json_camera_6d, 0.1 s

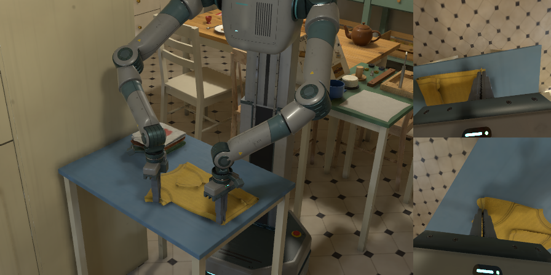R -183 221 1980, 0 88 48, 22 -47 85, 4. L 49 284 1871, -1 88 48, -68 35 -65, 2. Base. Camera 1977, 1 -87 -49
{"right": {"position": [-0.183, 0.221, 1.980], "rotation": [-0.975, -0.112, 0.194, 0.224, -0.470, 0.854], "gripper": 0.004}, "left": {"position": [0.049, 0.284, 1.871], "rotation": [0.736, 0.334, -0.588, -0.676, 0.349, -0.648], "gripper": 0.002}, "base": [0.000, 0.000, 0.000]}

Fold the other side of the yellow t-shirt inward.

{"right": {"position": [-0.183, 0.222, 1.986], "rotation": [-0.974, -0.114, 0.194, 0.225, -0.477, 0.850], "gripper": 0.000}, "left": {"position": [0.053, 0.285, 1.875], "rotation": [0.736, 0.333, -0.589, -0.677, 0.353, -0.647], "gripper": 0.000}, "base": [0.000, 0.000, 0.000]}
